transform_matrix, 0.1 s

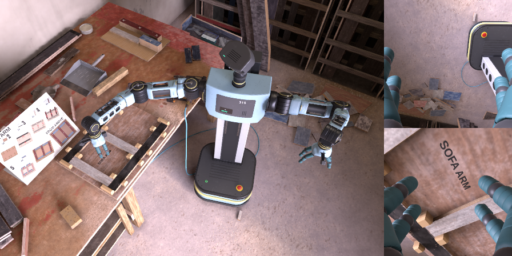R 410 -657 924, 0 1 -100, -74 -68 0, 64, tips 18 -40 131, 19 41 131, -19 41 131, -19 -41 131. L 310 421 1043, 0 0 -100, 0 -100 0, 112, tips 19 66 131, 19 -66 131, -19 -66 131, -19 66 131. Base. Camera 1196 36 2382, -57 -14 -81, -22 97 -1
right matrix: 0.676 -0.737 -0.001 0.410 -0.737 -0.676 0.005 -0.657 -0.004 -0.003 -1.000 0.924; gripper: 0.064; thumb: 0.018 -0.040 0.131; index: 0.019 0.041 0.131; middle: -0.019 0.041 0.131; ring: -0.019 -0.041 0.131
left matrix: 1.000 0.000 -0.002 0.310 0.000 -1.000 0.000 0.421 -0.002 0.000 -1.000 1.043; gripper: 0.112; thumb: 0.019 0.066 0.131; index: 0.019 -0.066 0.131; middle: -0.019 -0.066 0.131; ring: -0.019 0.066 0.131
base: 0.000 0.000 0.000

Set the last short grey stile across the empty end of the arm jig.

right matrix: 0.619 -0.786 -0.001 0.415 -0.786 -0.619 0.004 -0.655 -0.004 -0.002 -1.000 0.925; gripper: 0.065
